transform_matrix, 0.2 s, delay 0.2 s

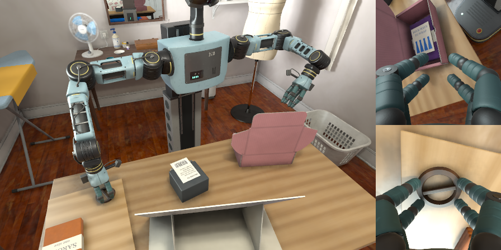R 316 -568 810, 0 0 -100, 100 8 -1, 50, tips 19 -32 131, 19 34 131, -19 33 131, -19 -30 131. L 385 300 985, -1 -59 -81, -71 58 -41, 27, tips 19 22 131, 19 -22 131, -19 -22 131, -19 22 131. Base. Camera 944 -529 1520, -71 38 -60, 48 88 -2
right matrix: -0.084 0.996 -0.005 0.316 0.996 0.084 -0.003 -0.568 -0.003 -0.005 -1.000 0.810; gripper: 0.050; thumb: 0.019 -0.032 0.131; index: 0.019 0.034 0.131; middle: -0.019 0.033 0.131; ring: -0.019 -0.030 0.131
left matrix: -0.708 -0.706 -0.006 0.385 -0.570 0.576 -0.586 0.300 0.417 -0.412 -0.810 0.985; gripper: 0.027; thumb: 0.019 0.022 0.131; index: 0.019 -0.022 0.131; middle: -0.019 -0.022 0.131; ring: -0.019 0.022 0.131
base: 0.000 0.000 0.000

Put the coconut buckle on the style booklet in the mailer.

right matrix: -0.085 0.996 -0.005 0.316 0.996 0.085 -0.001 -0.569 -0.001 -0.005 -1.000 0.828; gripper: 0.034; thumb: 0.018 -0.016 0.127; index: 0.019 0.010 0.125; middle: -0.019 0.009 0.125; ring: -0.019 -0.008 0.124
left matrix: -0.708 -0.706 -0.006 0.385 -0.570 0.576 -0.586 0.299 0.417 -0.412 -0.810 0.985; thumb: 0.019 0.023 0.131; ring: -0.019 0.022 0.130
